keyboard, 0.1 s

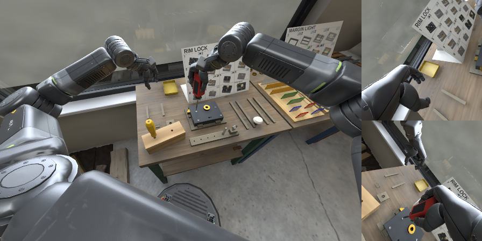R 62 338 416, 0 100 -1, -62 1 78, 36, tips 13 19 124, 20 70 125, 4 70 125, -13 71 122, -27 67 109. L -154 386 507, 0 100 0, -35 0 -94, 46, tips 15 -17 124, 23 -77 125, 6 -77 126, -10 -40 66, -22 -39 59. Base. Head 21 51. Camera 558, -2 81 58, 100 2 0

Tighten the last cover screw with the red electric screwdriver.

R> f1 s1 x15
